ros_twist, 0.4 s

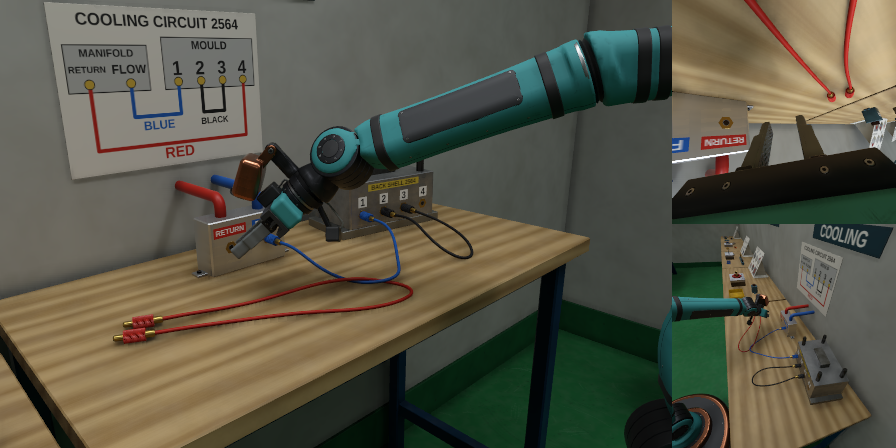R 751 146 90, 69 31 -65, -42 91 -1, 34. Camera 238 853 383, 41 -86 -29, -90 -43 -2

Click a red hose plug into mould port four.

twist: {linear: {x: 0.052, y: 0.215, z: 0.003}, angular: {x: 0.00, y: 0.00, z: 0.60}}
gripper: {position: 0.034}
